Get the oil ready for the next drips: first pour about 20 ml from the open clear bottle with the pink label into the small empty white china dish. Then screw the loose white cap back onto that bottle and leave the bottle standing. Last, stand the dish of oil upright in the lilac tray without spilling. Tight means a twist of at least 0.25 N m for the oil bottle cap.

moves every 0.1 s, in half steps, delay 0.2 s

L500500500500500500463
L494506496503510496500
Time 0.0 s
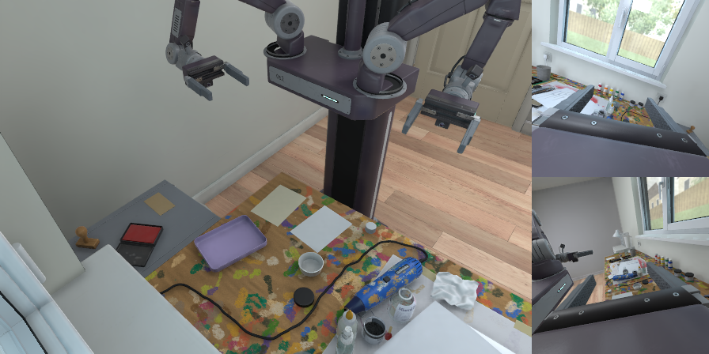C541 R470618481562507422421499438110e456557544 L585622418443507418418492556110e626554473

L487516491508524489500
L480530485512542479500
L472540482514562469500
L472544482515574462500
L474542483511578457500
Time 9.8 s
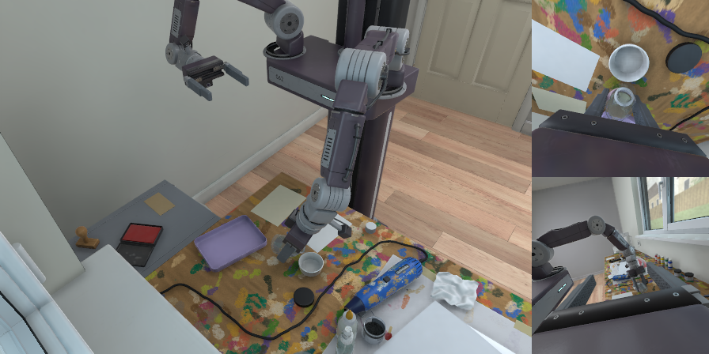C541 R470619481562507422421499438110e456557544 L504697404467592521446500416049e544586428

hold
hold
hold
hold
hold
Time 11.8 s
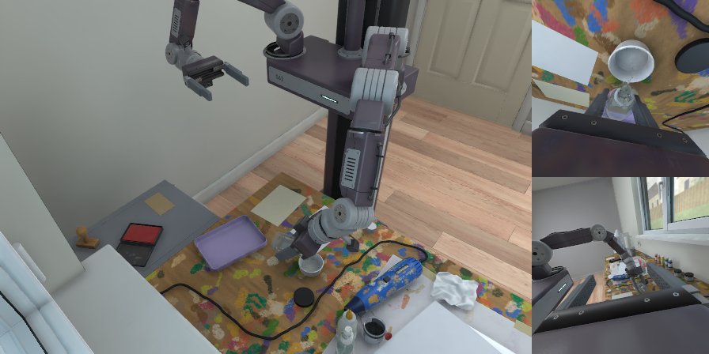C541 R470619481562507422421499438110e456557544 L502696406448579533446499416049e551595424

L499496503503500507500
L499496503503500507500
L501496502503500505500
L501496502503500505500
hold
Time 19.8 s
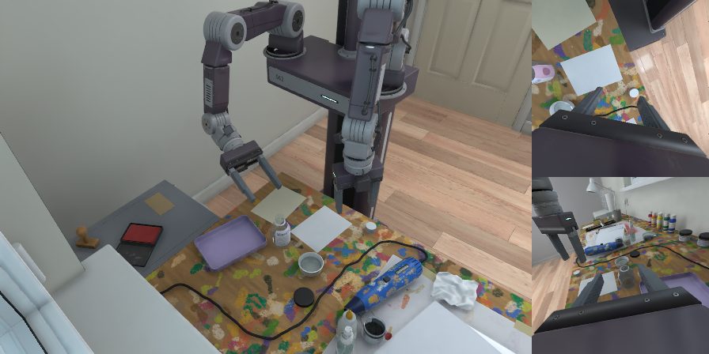C541 R493676431551539423417501445075e471590502 L553681425504600507595494531075e557553441

R509540478504502505500 L546542503487430501500
R507530486504502503500 L528540502492450502500
R503516492 L512528501496472500500
R499506498501502502500 L504512500498488501500
hold
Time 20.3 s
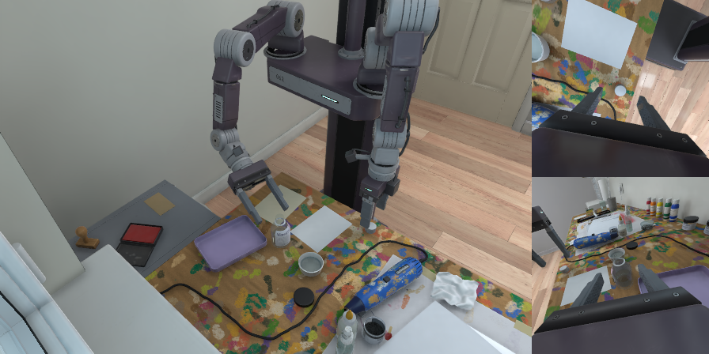C541 R496686425549543424416500446075e476598499 L564691425500600500564500577075e565560433

hold
hold
hold
hold
R499496503 L497498504
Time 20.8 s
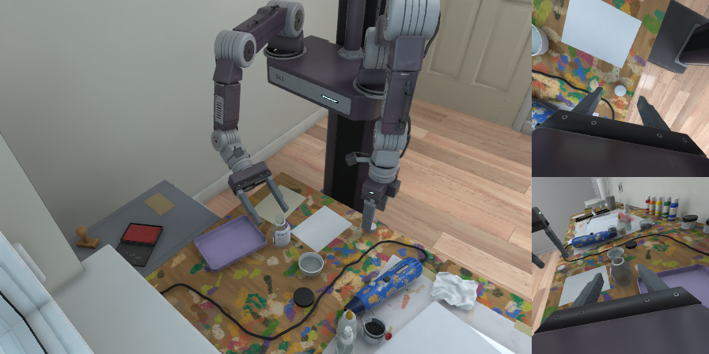C541 R496686425548544424415500447075e476598499 L564692425500600500562500578075e565560433

hold
hold
hold
R509506491 L499512503500500500475
R517516479 L499528503
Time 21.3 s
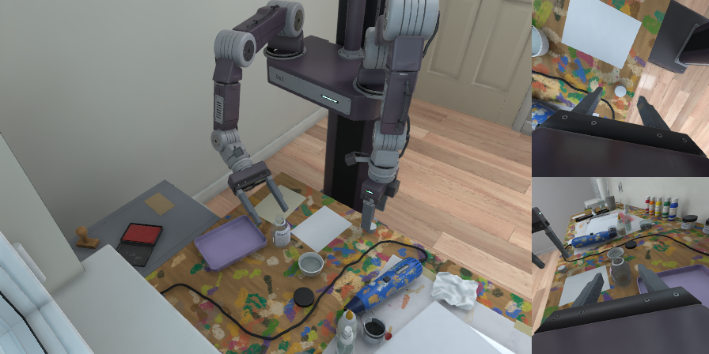C541 R496686425548544424415500447075e476597499 L563692425500600500563500578075e565560433

R522526467 L499540503
R524530462 L499542503
R522528467500500500500 L499534503
R519522474 L499524503
R515516480
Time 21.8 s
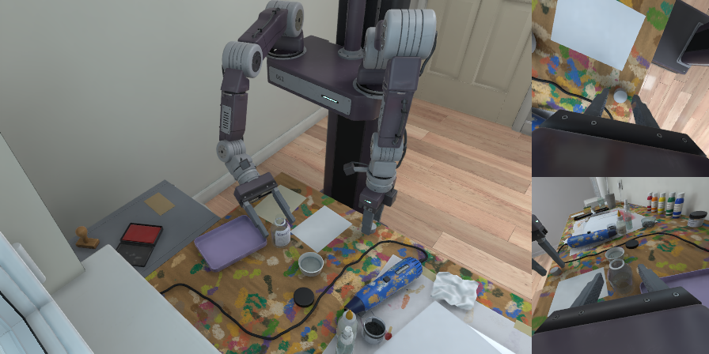C541 R501692416548544424416500446075e481607496 L563701425500600500563500578050e564569428

R511512486 L502502504
R506506493 L501498502
hold
hold
hold
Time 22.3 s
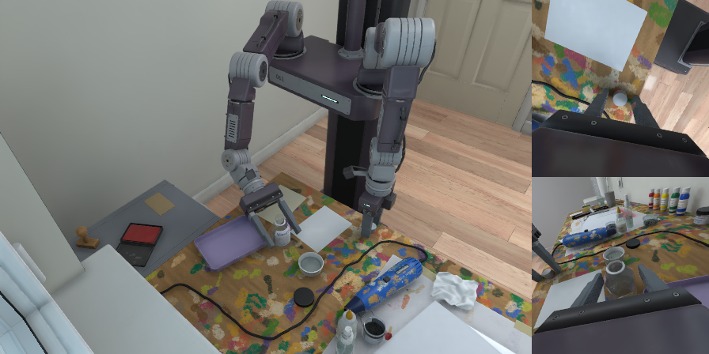C541 R504695413548544424416500446075e484612496 L563703426500600500562500578050e563571427

R501498502500500500470 L501498502500500500460
L501498502500500500460
L501498502500500500460
L499498503500500500460
L499498503500500500490
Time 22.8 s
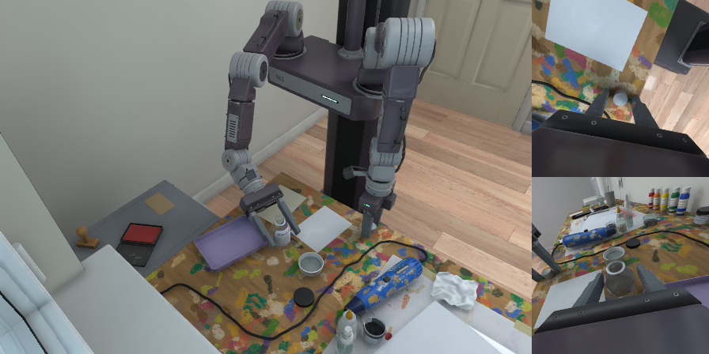C541 R504696413548544424416500446051e484612496 L563703425500600500562500578028e564571427

L499498503500500500490
R499498503500500500494 L501498502500500500490
hold
hold
hold
